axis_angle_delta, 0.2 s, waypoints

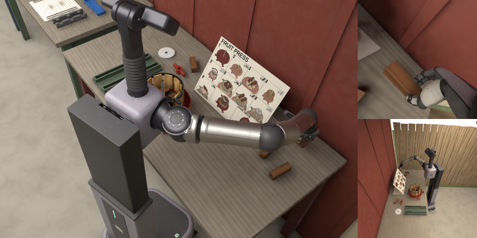R 508 -467 87, -18 7 -98, 91 -36 -20, 25, tips 13 20 104, 20 58 106, 5 58 105, -8 36 47. Base. Camera -487 -600 1245, 50 40 -77, 62 -78 0

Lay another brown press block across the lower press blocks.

position: -0.2 0.3 6.9; rotation: 0.52 0.86 0.03 0.2; gripper: 1.0; thumb: 0.2 2.2 -0.7; index: -0.2 -1.3 -0.3; middle: 0.0 -1.1 -0.4; ring: 0.0 0.0 0.0
base: 0.0 0.0 0.0
